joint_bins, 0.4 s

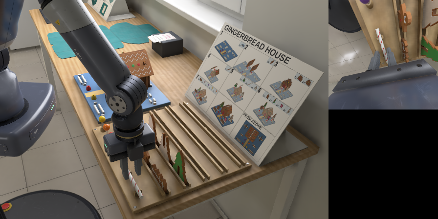R joints 19 46 96 0 38 40, 459 -139 49, 0 0 -100, 86 51 0, 22. Torso joints 521. Base. Camera 578 -691 620, -6 82 -57, 100 8 1

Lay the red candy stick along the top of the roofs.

128 132 128 128 125 128 51 128 128 128 128
